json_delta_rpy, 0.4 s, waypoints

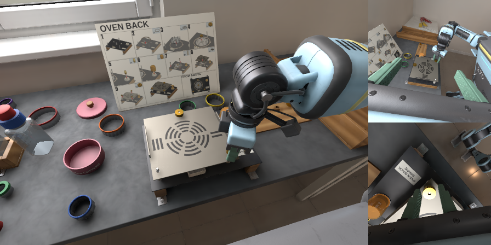R 401 -196 906, -1 0 -100, -87 49 1, 35. L 499 209 1219, 0 -95 -33, -100 0 0, 110. Base. Head -14 49. Camera 198 -19 1284, 64 -16 -75, -25 -97 0

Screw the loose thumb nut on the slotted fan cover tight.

{"right": {"position": {"x": 0.1, "y": 0.0, "z": 0.2}, "rotation": {"roll": 0.0, "pitch": 0.0, "yaw": 0.3}, "grip": 0.02}, "left": {"position": {"x": -0.1, "y": -0.2, "z": 0.3}}, "base": {"forward": 0.0, "left": 0.1, "turn_left": 0.0}}
